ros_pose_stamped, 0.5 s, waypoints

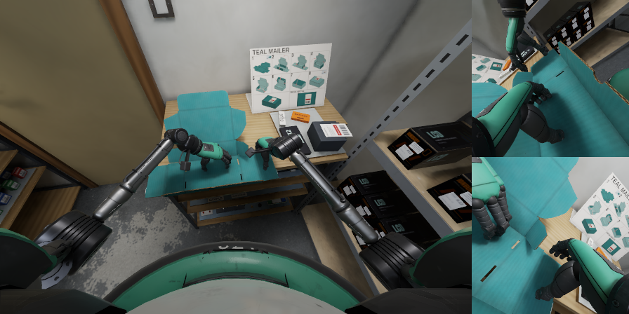R 476 -107 862, 1 1 -100, 98 20 1, 83, tips 15 -2 125, 21 96 125, 4 96 125, -12 97 121, -27 94 107. L 446 82 837, 1 0 -100, -20 98 -1, 74, tips 15 -3 124, 21 -90 125, 4 -93 125, -13 -91 122, -27 -93 108. Base. Head 0 53. Camera 84 1 1409, 59 0 -81, 0 -100 0
right_pose: {position: {x: 0.4764, y: -0.1070, z: 0.8623}, orientation: {x: -0.633, y: -0.774, z: -0.008, w: 0.002}}
right_gripper: {position: 0.0828}
right_thumb: {thumb_x: 0.0148, thumb_y: -0.0019, thumb_z: 0.1249}
right_index: {index_x: 0.0211, index_y: 0.0958, index_z: 0.1254}
right_middle: {middle_x: 0.0039, middle_y: 0.0960, middle_z: 0.1255}
right_ring: {ring_x: -0.0124, ring_y: 0.0970, ring_z: 0.1213}
right_little: {little_x: -0.0268, little_y: 0.0938, little_z: 0.1074}
left_pose: {position: {x: 0.4458, y: 0.0816, z: 0.8368}, orientation: {x: -0.103, y: 0.995, z: -0.003, w: 0.003}}
left_gripper: {position: 0.0743}
left_thumb: {thumb_x: 0.0148, thumb_y: -0.0025, thumb_z: 0.1241}
left_index: {index_x: 0.0211, index_y: -0.0902, index_z: 0.1249}
left_middle: {middle_x: 0.0038, middle_y: -0.0933, middle_z: 0.1250}
left_ring: {ring_x: -0.0127, ring_y: -0.0908, ring_z: 0.1219}
left_little: {little_x: -0.0273, little_y: -0.0927, little_z: 0.1080}
base: {forward: 0.0000, left: 0.0000, turn_left: 0.000}
head: {pan: -0.001, tilt: 0.918}

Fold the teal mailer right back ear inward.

right_pose: {position: {x: 0.5191, y: -0.1003, z: 0.8994}, orientation: {x: -0.622, y: -0.773, z: -0.080, w: 0.095}}
right_gripper: {position: 0.0830}
right_thumb: {thumb_x: 0.0148, thumb_y: -0.0021, thumb_z: 0.1248}
right_index: {index_x: 0.0211, index_y: 0.0957, index_z: 0.1255}
right_ring: {ring_x: -0.0124, ring_y: 0.0969, ring_z: 0.1213}
right_little: {little_x: -0.0275, little_y: 0.0967, little_z: 0.1058}
left_pose: {position: {x: 0.4369, y: 0.0960, z: 0.8402}, orientation: {x: -0.102, y: 0.995, z: 0.013, w: -0.005}}
left_gripper: {position: 0.0780}
left_thumb: {thumb_x: 0.0144, thumb_y: -0.0034, thumb_z: 0.1239}
left_middle: {middle_x: 0.0030, middle_y: -0.0997, middle_z: 0.1269}
left_ring: {ring_x: -0.0127, ring_y: -0.0913, ring_z: 0.1219}
left_little: {little_x: -0.0272, little_y: -0.0932, little_z: 0.1081}
base: {forward: 0.0000, left: 0.0002, turn_left: 0.000}
head: {pan: 0.001, tilt: 0.917}
